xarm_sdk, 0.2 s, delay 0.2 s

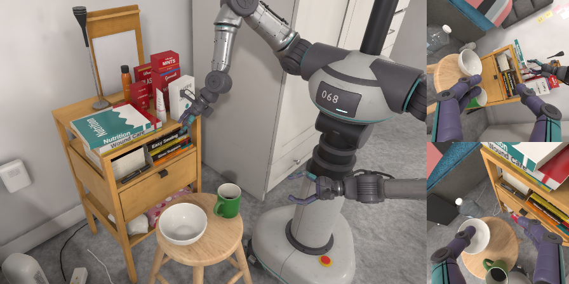R 352 -335 773, 51 -36 -78, -66 -74 -9, 51, tips 0 -31 96, 8 27 97, -8 35 97. L 302 25 738, 52 -83 -23, -33 -44 84, 38, tips 0 26 96, 8 -23 97, -8 -23 97. Camera 836 271 1270, -58 -57 -58, -71 70 2
right.set_servo_cartesian([352.3, -335.3, 772.6, -173.5, -38.1, -45.7])
right.set_gripper_position(516)
right.move_thumb(0.0, -30.9, 96.0)
right.move_index(7.6, 27.0, 96.8)
right.move_middle(-7.6, 34.8, 97.1)
left.set_servo_cartesian([302.0, 24.9, 738.0, 105.2, -29.9, 24.3])
left.set_gripper_position(389)
left.move_thumb(0.0, 26.0, 96.1)
left.move_index(7.6, -23.3, 96.7)
left.move_middle(-7.6, -23.3, 96.7)

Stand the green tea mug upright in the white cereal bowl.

right.set_servo_cartesian([327.1, -308.9, 757.2, -169.7, -34.9, -31.4])
right.set_gripper_position(456)
right.move_thumb(0.0, -28.9, 96.0)
right.move_index(7.6, 25.1, 96.8)
right.move_middle(-7.6, 27.6, 97.0)
left.set_servo_cartesian([323.2, 1.5, 735.0, 107.1, -18.9, 28.8])
left.set_gripper_position(415)
left.move_thumb(0.0, 26.5, 96.0)
left.move_index(7.6, -25.3, 96.9)
left.move_middle(-7.6, -25.3, 96.9)
